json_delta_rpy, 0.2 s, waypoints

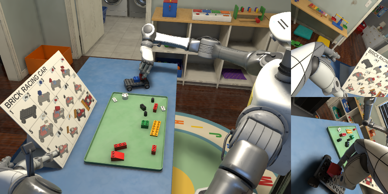R 700 -192 828, 25 28 -92, -74 67 0, 14, tips 15 30 134, 16 72 135, 7 49 68, -11 47 60. L 537 579 995, 47 -79 -40, -77 -59 26, 104, tips 9 10 133, 25 -112 135, 6 -113 135, -11 -113 131. Camera 88 778 1459, 43 -71 -56, -85 -53 2

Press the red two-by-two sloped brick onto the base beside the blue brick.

{"right": {"position": {"x": 0.0, "y": 0.0, "z": -12.0}, "rotation": {"roll": 0.5, "pitch": -0.1, "yaw": 0.2}, "grip": 0.01, "thumb": {"thumb_x": 0.9, "thumb_y": 18.7, "thumb_z": -4.8}, "index": {"index_x": 2.1, "index_y": -17.2, "index_z": -5.2}, "middle": {"middle_x": 0.0, "middle_y": -0.8, "middle_z": 0.6}, "ring": {"ring_x": 0.0, "ring_y": -0.6, "ring_z": 0.2}}, "left": {"position": {"x": -0.1, "y": 0.3, "z": -0.1}}}
